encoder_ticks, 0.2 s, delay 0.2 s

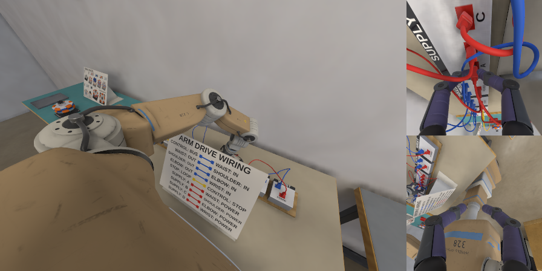R joints 143 47 -125 100 -84 58 -99, 315 -300 1280, -20 36 -91, -57 -80 -19, 28, tips 0 -23 146, 0 22 146. L joints 81 14 -128 56 -69 5 149, 420 351 901, -11 32 -94, -97 -23 3, 6, tips 0 12 143, 0 -11 144. Torso joints 653. Base. Head 50 44. Camera 68 61 1527, 46 56 -69, 77 -64 0
3677,2583,629,3184,1095,2703,921,28,0,-23,146,0,22,146,2969,2207,591,2680,1261,2109,3747,6,0,12,143,0,-11,144,653,0,0,2048,2618,2543

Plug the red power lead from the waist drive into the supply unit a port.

3676,2575,630,3177,1095,2707,921,28,0,-23,146,0,22,146,2929,2205,622,2630,1259,2085,3710,0,0,-17,126,0,31,113,652,0,0,2048,2616,2543
